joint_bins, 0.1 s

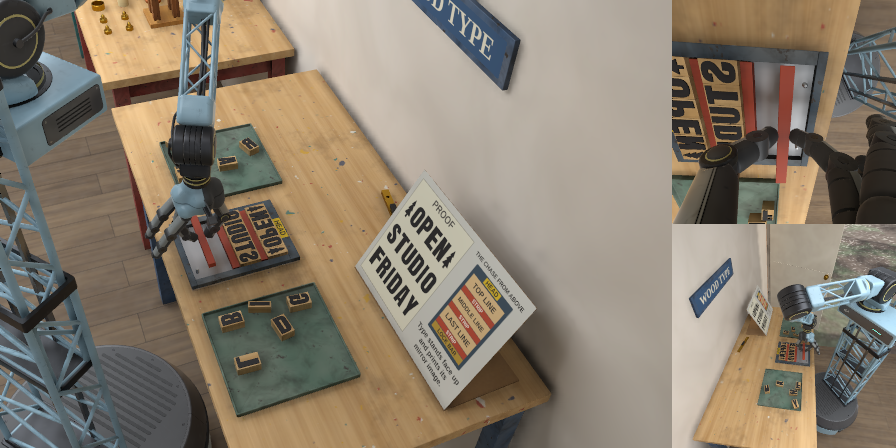R joints 2 83 -35 137 129 55 67, 288 -212 934, 4 7 -100, -80 60 1, 13, tips 0 -20 176, 30 111 168, 0 17 178, -30 111 167. Torso joints 861. Base. Camera -603 -1003 2139, 64 31 -71, 49 -87 5

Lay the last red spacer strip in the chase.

128 129 129 127 129 128 128 1 128 128 128 128 128 128 128 128 128 128 128 128 128 128 128 128
